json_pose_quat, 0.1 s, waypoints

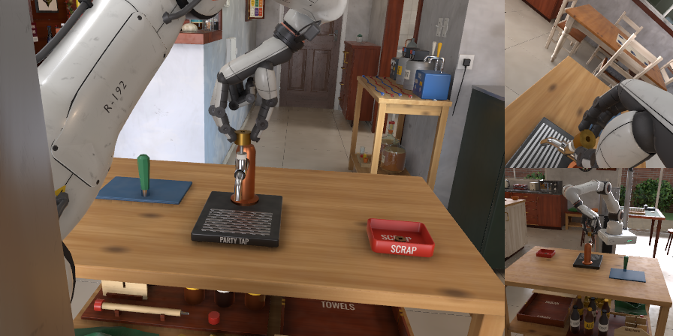R 537 -364 216, 0 0 -100, 37 93 0, 24, tips 22 44 176, 34 90 177, 9 90 177, -15 61 79, -31 59 72. Camera -264 -118 443, 89 -30 -34, -31 -95 3
{"arm": {"position": [0.537, -0.364, 0.216], "rotation": [0.002, -0.191, -0.982, -0.001], "gripper": 0.024, "thumb": [0.022, 0.044, 0.176], "index": [0.034, 0.090, 0.177], "middle": [0.009, 0.090, 0.177], "ring": [-0.015, 0.061, 0.079], "little": [-0.031, 0.059, 0.072]}}

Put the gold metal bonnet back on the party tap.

{"arm": {"position": [0.536, -0.365, 0.202], "rotation": [-0.004, -0.194, -0.981, -0.001], "gripper": 0.009, "thumb": [0.023, 0.068, 0.168], "index": [0.032, 0.078, 0.174], "middle": [0.008, 0.078, 0.173], "ring": [-0.014, 0.060, 0.079], "little": [-0.030, 0.059, 0.072]}}
